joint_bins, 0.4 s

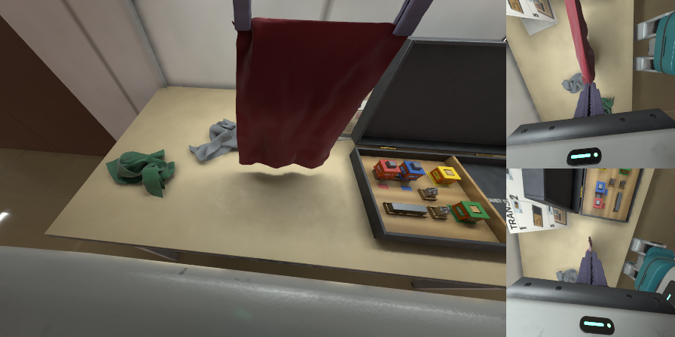R joints 135 24 -109 62 -53 110 -53, 488 -188 1188, -1 0 -100, -100 -1 1, 2. L joints 130 6 -99 51 125 -111 -42, 485 58 1189, 0 0 -100, -100 0 0, 2. Torso joints 309. Base. Head 6 54. Camera 142 7 1268, 58 6 -81, 10 -100 0

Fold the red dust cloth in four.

116 111 126 85 117 135 102 5 117 95 125 60 114 115 93 0 128 128 128 128 128 128
